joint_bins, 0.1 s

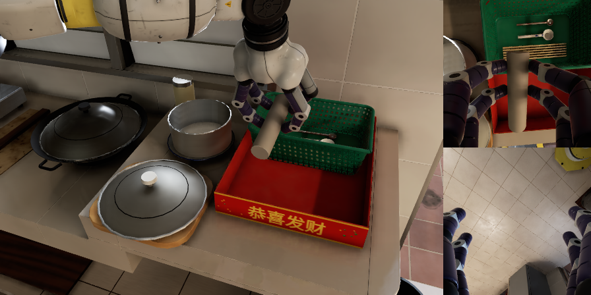R joints 14 130 -3 96 -50 97 93, 448 -753 1239, 1 1 -100, 0 100 1, 202, tips 29 -117 235, 29 116 235, -29 116 235, -29 -116 235. L joints -46 131 37 69 -74 73 -35, 847 788 1062, 25 23 -94, 72 -69 2, 37, tips 30 33 234, 29 -30 233, -29 -30 233, -29 33 233. Torso joints 554. Camera 502 117 1553, 23 75 -62, 95 -32 -4

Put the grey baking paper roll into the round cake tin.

128 128 128 128 128 128 128 255 128 128 128 128 128 128 128 128 128 128 128 128 136 120 124 136 119 125 126 29 128 128 128 128 128 128 128 128 128 128 128 128 127
